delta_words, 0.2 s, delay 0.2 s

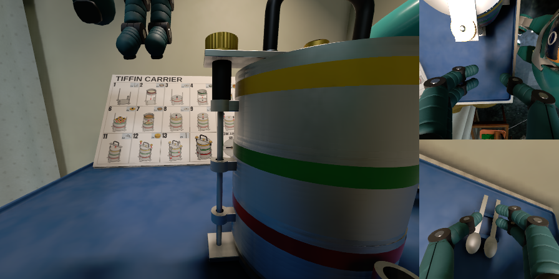R 418 75 304, 79 61 2, 29 -36 -89, 20, tips 0 -19 145, 12 18 147, -12 18 147. L -56 -59 112, 0 100 1, -3 1 -100, 32, tips 0 25 145, 12 -24 147, -12 -24 147. Base. Head 16 11. Camera 153, 0 18 98, 100 0 0

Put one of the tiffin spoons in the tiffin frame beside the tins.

R right 10 down 13 away 7 ccw 1 tipright 2 open 1t500500500i500500500m500500500 L near 1 open 1t500500500i500500500m500500500 B500500500
